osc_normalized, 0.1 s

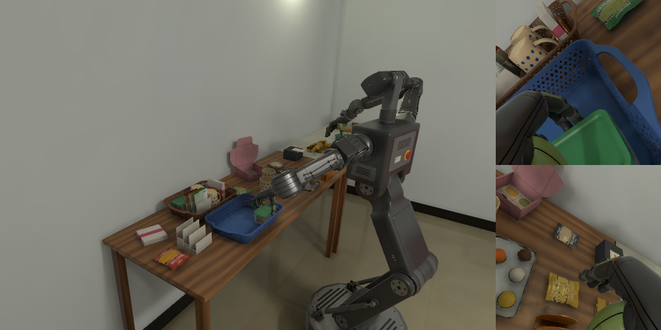R 433 -268 315, 0 0 -100, 100 0 0, 96, tips 15 -12 123, 21 106 124, 4 106 125, -13 107 122, -28 104 102. L 391 335 61, 0 4 -100, -97 -26 -1, 72, tips 15 -1 124, 24 -87 125, 6 -88 125, -10 -43 56, -22 -42 51. Base. Camera -585 1319 830, 70 -62 -36, -66 -75 2

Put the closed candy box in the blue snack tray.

[0.000, 0.000, 0.000, 0.000, 0.000, 0.000, -1.00, 0.000, 0.000, 0.000, 0.000, 0.000, 0.000, 0.000, 0.000, 0.000, 0.000, 0.000, 0.000, 0.000, 0.000, 0.000, 0.000, 0.000, 0.000, 0.000, 0.000, 0.000, -0.19, 0.000, 0.000, 0.000, 0.000, 0.000, 0.000, 0.000, 0.000, 0.000, 0.000, 0.000, 0.000, 0.000, 0.000, 0.000, 0.000, 0.000, 0.000]
